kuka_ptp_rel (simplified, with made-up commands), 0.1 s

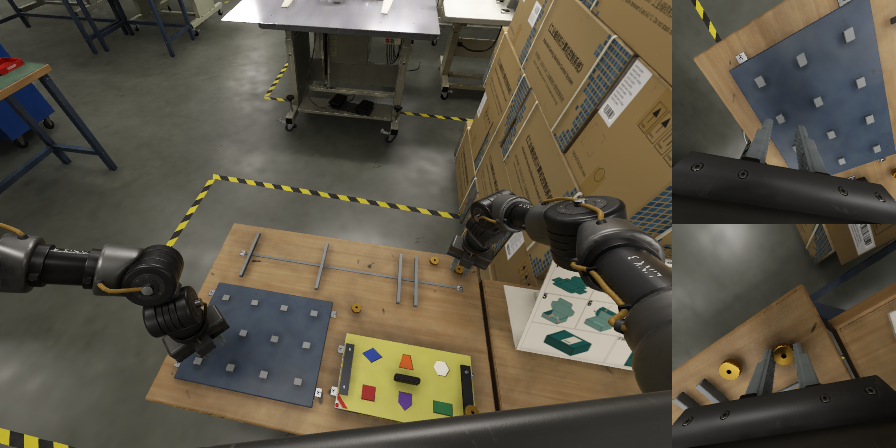R joints 62 31 -111 41 -48 8 -37, 548 -437 8, 0 0 -100, -58 -81 0, 26. L joints 73 37 -118 117 -60 -29 20, 355 255 110, 0 0 -100, 57 -82 0, 32. Torso joints 936. Base. Head -6 52. Camera 126 -8 817, 62 -6 -78, -10 -100 0

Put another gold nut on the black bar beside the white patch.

R: PTP_REL {A1 1.06, A2 1.48, A3 0.09, A4 3.27, A5 -0.54, A6 -1.22, A7 -0.47}
R: GRIP(18.1)
L: PTP_REL {A1 0.01, A2 -0.02, A3 -0.01, A4 0.08, A5 -0.05, A6 -0.05, A7 0.10}
